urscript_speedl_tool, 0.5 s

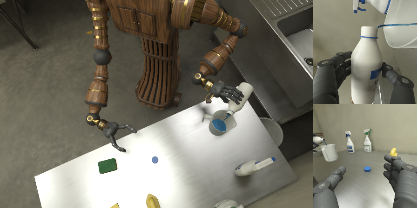R -202 1172 239, 86 0 -52, -52 0 -86, 94, tips 0 -57 145, 23 55 147, 0 55 147, -23 55 147. L 359 1097 419, 81 0 -58, 1 100 1, 63, tips 0 44 145, 23 -36 146, 0 -36 146, -23 -36 146. Camera 2191, -4 94 35, 100 5 0

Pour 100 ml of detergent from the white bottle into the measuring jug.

speedl(in_tool([0.000, 0.000, 0.000, 0.00, 0.00, 0.00]), a=5) # right
rq_move(65) # right
set_thumb([0.000, 0.000, 0.000]) # right
set_index([0.000, 0.000, 0.000]) # right
set_middle([0.000, 0.000, 0.000]) # right
set_ring([0.000, 0.000, 0.000]) # right
speedl(in_tool([-0.012, 0.029, 0.000, 0.00, 0.00, -0.49]), a=5) # left
rq_move(159) # left
set_thumb([0.000, 0.000, 0.000]) # left
set_index([0.000, 0.000, 0.000]) # left
set_middle([0.000, 0.000, 0.000]) # left
set_ring([0.000, 0.000, 0.000]) # left
